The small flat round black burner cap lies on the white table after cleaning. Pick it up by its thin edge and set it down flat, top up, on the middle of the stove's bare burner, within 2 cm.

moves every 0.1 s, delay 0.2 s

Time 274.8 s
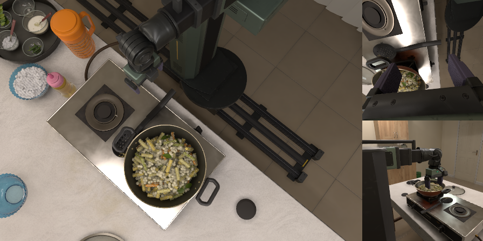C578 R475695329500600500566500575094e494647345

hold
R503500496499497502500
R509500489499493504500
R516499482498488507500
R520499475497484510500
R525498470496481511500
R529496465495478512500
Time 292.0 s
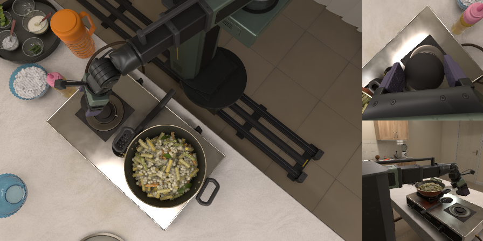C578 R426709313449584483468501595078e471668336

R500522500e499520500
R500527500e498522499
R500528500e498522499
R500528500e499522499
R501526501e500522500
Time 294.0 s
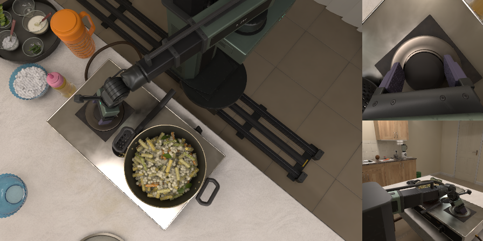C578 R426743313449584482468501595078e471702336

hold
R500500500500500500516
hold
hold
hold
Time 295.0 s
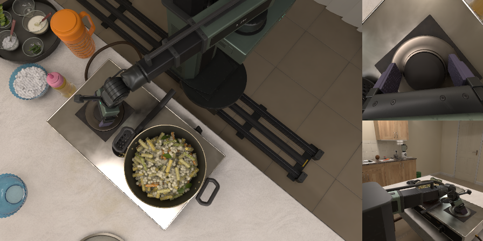C578 R426743313449584482468501595094e471702336

R500492500e500492500
R500484500e500484500
R500477500e501480500
R500473500e502478501
R500472500e503478501
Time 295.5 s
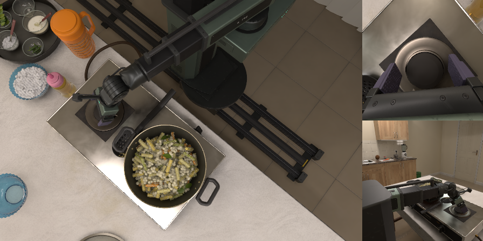C578 R426738313449584482468501595094e471699336

R500473500e502478501
R500473500e501479500
R500474500e500478500
R500476500e499478500
R500482500e497480499
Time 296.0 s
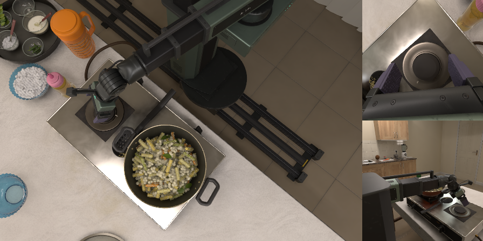C578 R426725313447583482468501595094e472686337

R500491500
hold
hold
hold
hold
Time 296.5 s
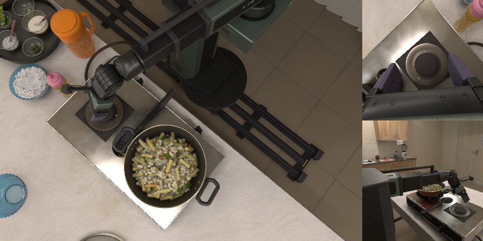C578 R426720313449584482468501595094e471678336

hold
hold
hold
hold
hold
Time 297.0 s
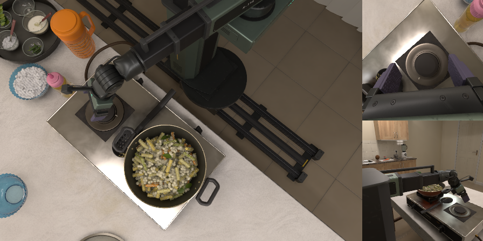C578 R426720313449584482468501595094e471679336

hold
hold
hold
hold
hold
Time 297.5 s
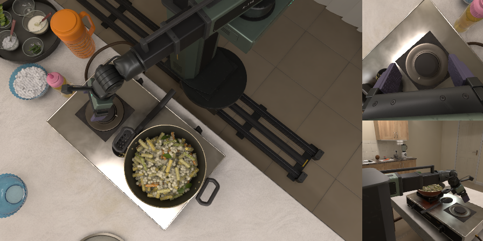C578 R426720313449584482468501595094e471679336

hold
hold
hold
hold
hold
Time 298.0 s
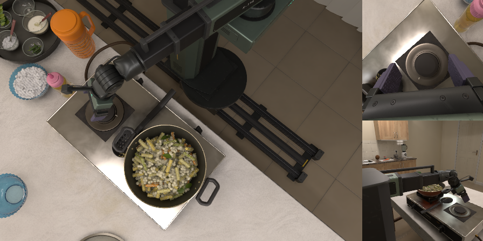C578 R426720313449584482468501595094e471679336

done
